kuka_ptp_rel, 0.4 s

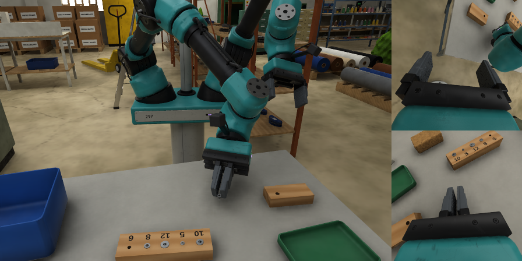R joints -26 67 70 79 -53 114, 788 51 37, 82 -32 -47, -36 -93 1, 7. L joints -2 18 123 67 -14 121, 547 257 136, 69 -5 -73, 22 -94 27, 94. Camera 1216 -15 369, -90 4 -43, 5 100 -1

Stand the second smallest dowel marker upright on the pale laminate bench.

R: PTP_REL {A1 0.14, A2 0.89, A3 -0.13, A4 -0.67, A5 -0.07, A6 0.95}
R: GRIP(5.6)
